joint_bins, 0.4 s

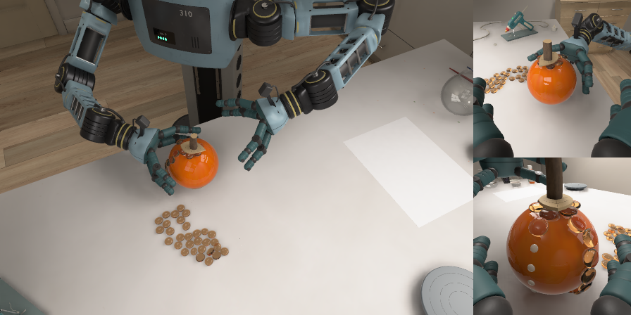R joints 47 12 -51 89 -84 51 -139, 463 167 56, -4 97 -25, 100 4 0, 112, tips 18 -81 121, 19 81 121, -19 81 122, -19 -81 122. L joints 74 114 -78 133 -25 36 -161, 408 257 118, 55 -75 -36, -81 -59 -1, 112, tips 19 86 119, 19 -85 120, -19 -85 119, -19 86 120. Torso joints 471. Camera 911 440 719, -59 -20 -79, -32 95 0

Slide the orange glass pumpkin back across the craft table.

129 153 144 149 143 142 134 255 128 128 128 128 128 128 128 128 128 128 128 128 110 96 126 125 107 97 138 255 128 128 128 128 128 128 128 128 128 128 128 128 128
